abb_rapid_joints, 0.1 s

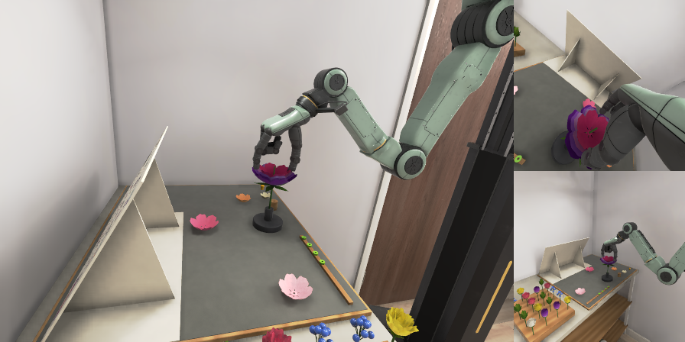R joints -16 14 119 2 -93 -6, 595 172 202, 5 -3 -100, 93 38 4, 57, tips 20 4 149, 20 108 150, 8 52 85, -13 49 76. Torso joints 745. Base. Camera 577 836 391, 9 -95 -31, -99 -13 9
MoveAbsJ [-16.2,14.0,118.7,1.5,-93.4,-6.2], vmax, fine, tool0;
g_MoveTo 57.4;
Set_thumb [20.1,3.5,149.0];
Set_index [19.5,107.7,150.3];
Set_middle [8.1,52.3,84.8];
Set_ring [-13.2,48.7,75.6];
Set_torso [745.5];
Set_base [0.0,0.0,0.0];

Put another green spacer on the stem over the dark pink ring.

MoveAbsJ [-16.2,14.5,119.1,1.5,-94.3,-6.2], vmax, fine, tool0;
g_MoveTo 58.3;
Set_thumb [19.3,3.1,149.0];
Set_index [19.6,108.5,150.3];
Set_middle [8.1,52.4,88.7];
Set_ring [-13.2,48.7,79.6];
